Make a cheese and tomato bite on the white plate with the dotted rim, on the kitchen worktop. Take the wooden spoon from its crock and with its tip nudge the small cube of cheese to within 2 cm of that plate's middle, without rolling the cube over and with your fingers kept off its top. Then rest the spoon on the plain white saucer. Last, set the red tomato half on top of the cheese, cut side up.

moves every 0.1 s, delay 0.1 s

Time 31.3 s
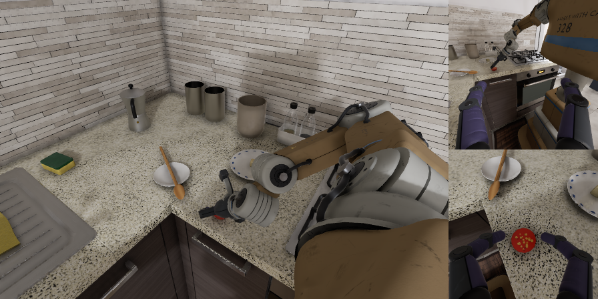C535 R497629369469571563589499545058t500462637i500537637e571556352 L423586261588513546547493412126t500575646i500426647e391566183

R499513500e496507500
R499511500e487501506
R501505502e488496507
hold
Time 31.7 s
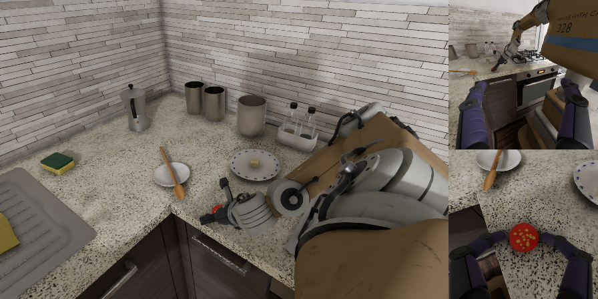C535 R497635370468571563589500546058t500462637i500537637e570557352 L423585262588513546547493412126t500575646i500426647e391566183

hold
hold
hold
hold
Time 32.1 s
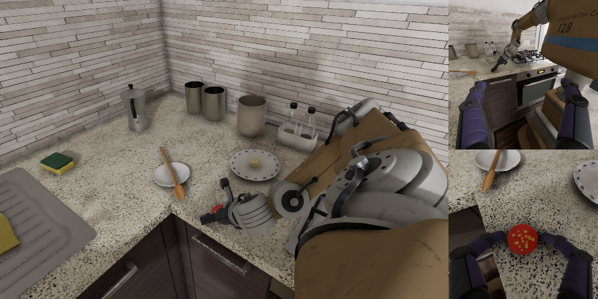C535 R497636371467571563589500546058t500462637i500537637e569556353 L423585262588513546547493412126t500575646i500426647e391566183

Rt500503497i500495493
Rt500506493
Ri500495495
Rt500502497i500495499
hold
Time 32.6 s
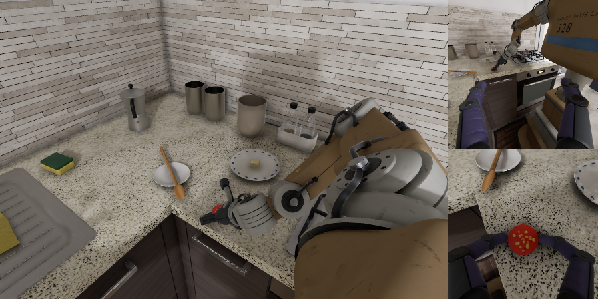C535 R497636371467571563589500546047t500468630i500531631e569556353 L423585262588513546547493412126t500575646i500426647e391566183

R501499498i500498500
Rt500500504i500498499
Rt500502503i500496498
hold
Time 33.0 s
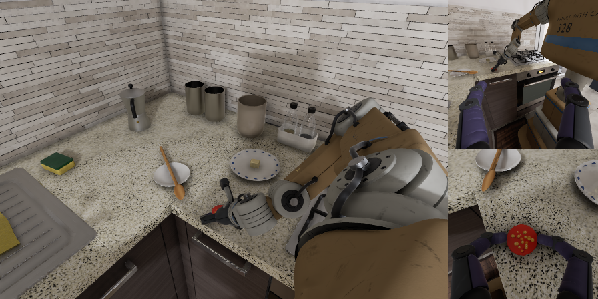C535 R497636371467571563589500546045t500467633i500528630e569556353 L423585262588513546547493412126t500575646i500426647e391566183

Rt500504497i500495499
Rt500504496
hold
hold
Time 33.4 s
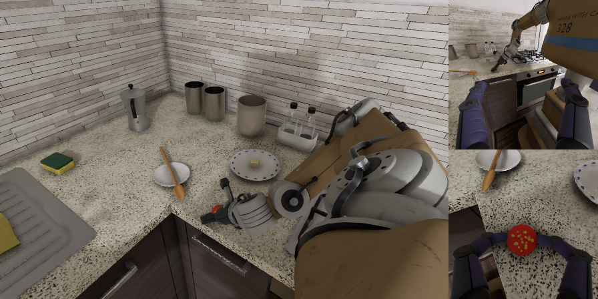C535 R497636371467571563589500546043t500468631i500528630e569556353 L423585262588513546547493412126t500575646i500426647e391566183

hold
R501497498
R502488499
R503479502
